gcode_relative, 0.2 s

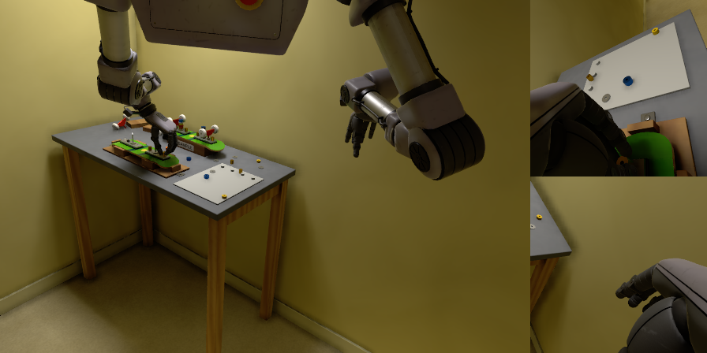R 307 -329 1006, 0 0 -100, 100 0 0, 96, tips 15 -12 123, 26 105 124, 5 106 125, -16 106 122, -40 102 103. L 484 296 849, 0 0 -100, 4 100 0, 8, tips 17 -35 125, 21 -57 125, 5 -59 125, -12 -42 58, -27 -38 53. Base. Camera -693 -130 1348, 90 4 -43, 9 -99 8

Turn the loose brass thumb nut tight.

T2 G91 G1 X0.7 Y-0.4 Z-0.1 A0.1 B0.1 C23.0 S8.9
T2 M100 (thumb) -0.5 1.2 0.2
T2 M100 (index) 0.1 -1.2 0.2
T2 M100 (middle) 0.0 -1.5 0.1
